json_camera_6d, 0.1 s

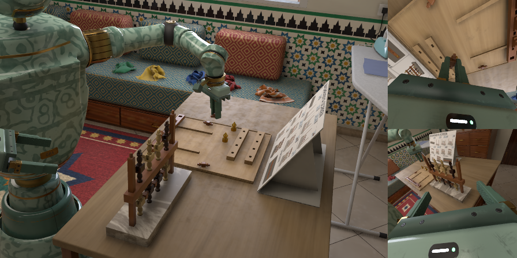R -330 59 906, 84 16 51, 40 45 -80, 110. L 79 -53 1414, 6 85 52, -52 -42 74, 14. Base. Camera 752, 6 -89 -46
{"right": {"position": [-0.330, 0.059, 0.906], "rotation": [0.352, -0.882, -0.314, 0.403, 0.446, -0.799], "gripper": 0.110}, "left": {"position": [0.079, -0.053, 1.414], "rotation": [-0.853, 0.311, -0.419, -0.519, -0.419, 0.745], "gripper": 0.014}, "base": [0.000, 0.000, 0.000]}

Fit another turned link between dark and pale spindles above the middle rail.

{"right": {"position": [-0.330, 0.059, 0.906], "rotation": [0.352, -0.882, -0.314, 0.402, 0.446, -0.800], "gripper": 0.110}, "left": {"position": [0.071, -0.056, 1.357], "rotation": [-0.810, 0.324, -0.488, -0.585, -0.401, 0.705], "gripper": 0.000}, "base": [0.000, 0.000, 0.000]}
